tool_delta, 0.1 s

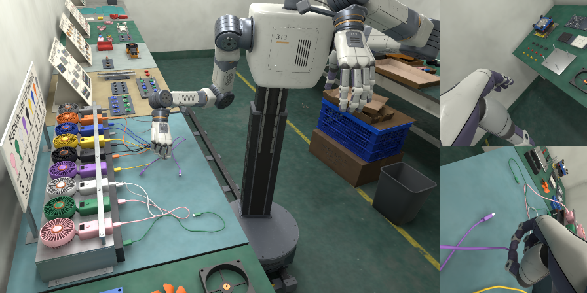R -193 732 1044, -25 96 -11, 40 0 -92, 0, tips 19 40 107, 22 52 108, 7 45 63, -10 43 56, -21 41 51. L 277 293 691, 0 100 0, -4 0 100, 96, tips 15 12 123, 21 -106 124, 4 -106 125, -13 -107 122, -28 -104 102. Base. Camera 791, 3 54 84, 100 -5 0

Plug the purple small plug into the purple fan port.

R515499516500500500500t498504498i498497498m500500501r500500500l500500500 L500500500 B500500500
